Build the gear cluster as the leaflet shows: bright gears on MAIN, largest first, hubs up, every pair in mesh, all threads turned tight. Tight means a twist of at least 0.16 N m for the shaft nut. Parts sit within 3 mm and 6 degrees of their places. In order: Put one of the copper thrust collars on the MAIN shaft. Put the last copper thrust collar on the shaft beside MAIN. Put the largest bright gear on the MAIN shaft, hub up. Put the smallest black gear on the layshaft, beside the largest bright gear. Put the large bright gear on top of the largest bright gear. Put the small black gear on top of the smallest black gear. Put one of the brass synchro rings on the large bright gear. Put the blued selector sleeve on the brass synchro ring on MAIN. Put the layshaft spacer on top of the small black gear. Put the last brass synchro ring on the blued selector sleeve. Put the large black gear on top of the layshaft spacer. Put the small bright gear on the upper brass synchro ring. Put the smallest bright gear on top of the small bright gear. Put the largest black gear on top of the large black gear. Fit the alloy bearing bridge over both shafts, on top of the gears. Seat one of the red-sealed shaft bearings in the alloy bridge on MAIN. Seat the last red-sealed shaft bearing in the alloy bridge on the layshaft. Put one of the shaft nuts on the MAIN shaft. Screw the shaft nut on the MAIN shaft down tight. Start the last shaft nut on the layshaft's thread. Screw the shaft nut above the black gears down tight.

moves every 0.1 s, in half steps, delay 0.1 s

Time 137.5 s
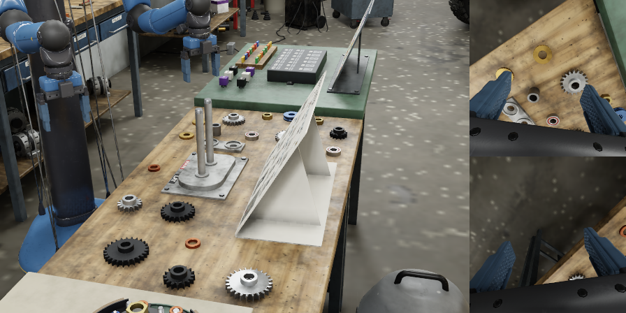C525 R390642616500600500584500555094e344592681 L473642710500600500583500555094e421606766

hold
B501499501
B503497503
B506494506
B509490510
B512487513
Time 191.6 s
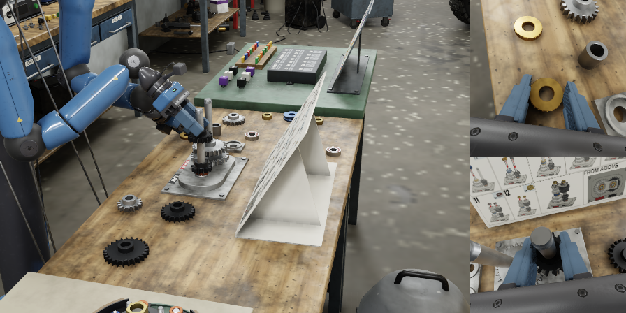C525 R479643604570568481473500404033e375638583 L463677683546568557578500438044e375635701

R499544502
R499530502
R499522502
R499518502
R499516502
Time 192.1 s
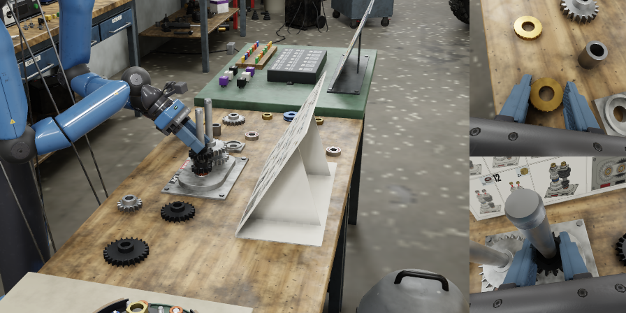C525 R479654604570568481473500404033e370639581 L463677683546568557578500438044e375635701

R499516502
R499508502
hold
R499498502
hold
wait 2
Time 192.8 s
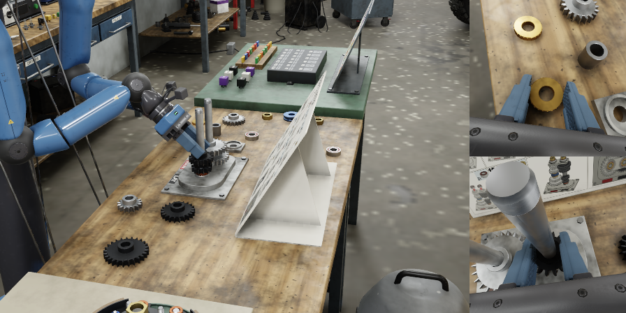C525 R479657604571568481473500404033e369639580 L463677683546568557578500438044e375635701

L499500502
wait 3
R499498502500500500515 L500480500500502500500
L503454495500506500500
L513428478500516500500
L522410459500524500500
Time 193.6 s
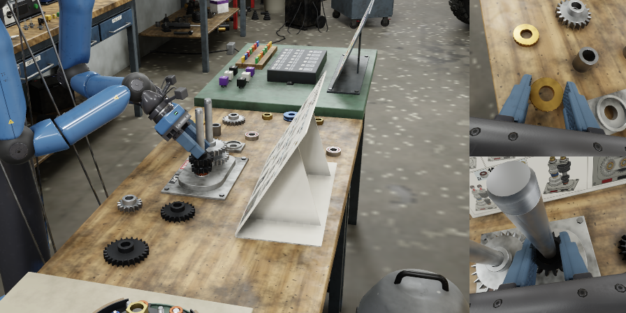C525 R479657604571568480473500404033e369639580 L463670682547569555576500435044e375634702

L532404442500528500500
R499496502 L541404429500530500500
R485484504 L547408421500530500500
R468472503500500500506 L548410416499532498500
R443470489 L547412415499532498500
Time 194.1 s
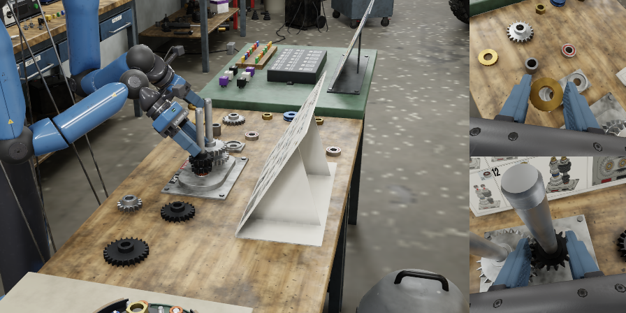C525 R477654605571568481473500404054e369639580 L474644664560569540555500416044e386638694

R429476468499500502500 L545414413500532500500
R449500429499502502500 L539418406502536499500
R484528395501506502500 L531426400499536498500
R513538380500510500500 L520450397499534498500
R529532380499510498500 L506474399500528500500
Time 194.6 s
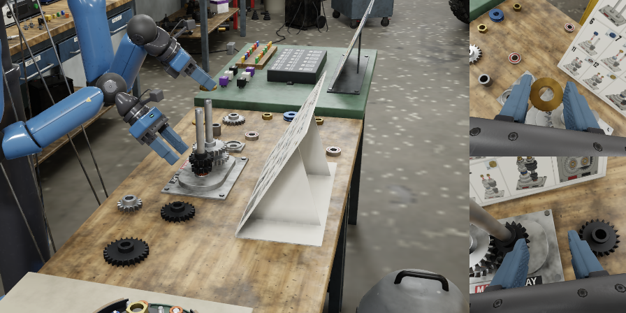C525 R466655587569569479471500404054e354638574 L484622638571568518526500403044e405638673

R533524387499510498500 L495494421500520500500
R532518398498512499500 L492504448500512500500
R526516420498510499500 L493506475
R516512446499508498500
R507506473
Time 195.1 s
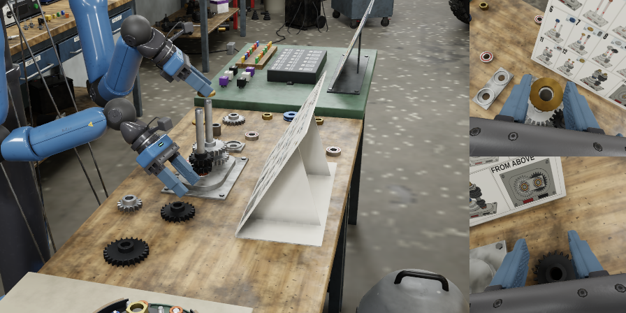C525 R474661560567568472462500407054e356638580 L483622622572568509512500401044e408636665

hold
hold
R500500500
L500500500
L503504497
L505508496
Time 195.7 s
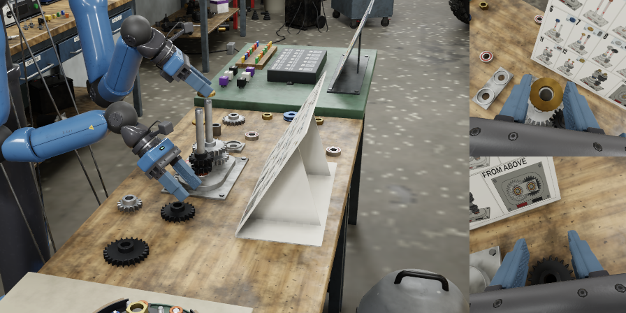C525 R474661558568568471461500408054e357638580 L483622622572568509513500401044e408636665

L502512499
L500516500
L498518501
L498518501
L498520499
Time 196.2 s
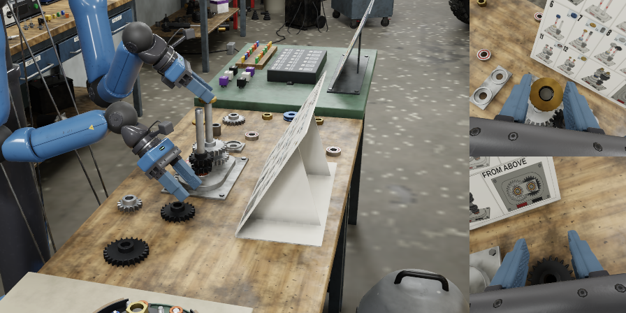C525 R474661558568568471461500408054e357638580 L484626622572568509513500401044e407637667

L498524499
L498530501
L498536501
L499544498
L499552498
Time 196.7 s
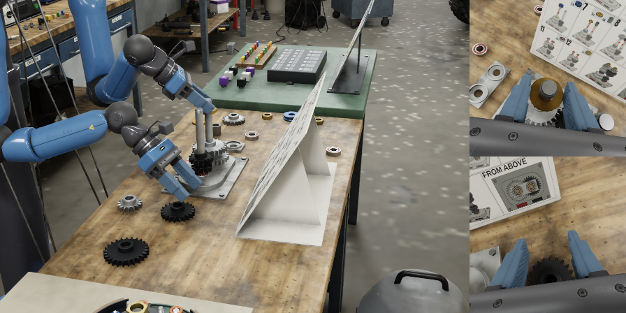C525 R474661558568568471461500408054e357638580 L484635622572568510513500401044e404638671

L498560501
L498564501
L499556498
L499542498
L498530501
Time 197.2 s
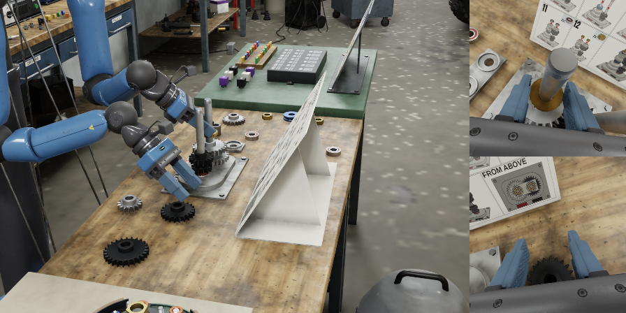C525 R474661558568568471461500408054e357638580 L484650622572568510513500401044e400639678

L498520501500500500514
L499510498
hold
L500500500
L496496501
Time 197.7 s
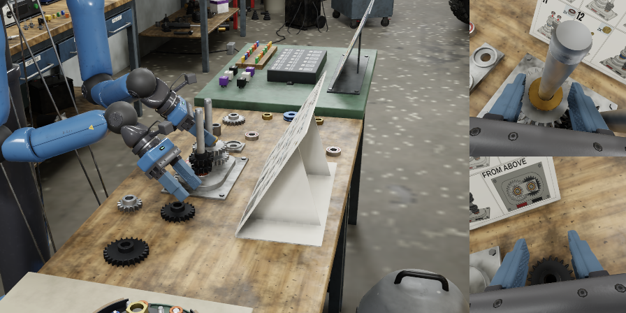C525 R474661558568568471461500408054e357638580 L483654621572568510513500401058e399639679

L483484498
L466466499500500500516
L447448512
L437438536499498498500
L460456575499492498500
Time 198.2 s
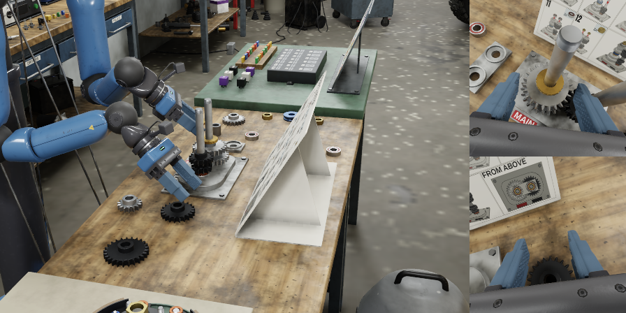C525 R474661558568568471461500408054e357638580 L475646623573568509513500401074e398639681

L493480612501488498500
L524508626501484498500
L546526622501480496500
L562536614501478496500
L570542605501476496500
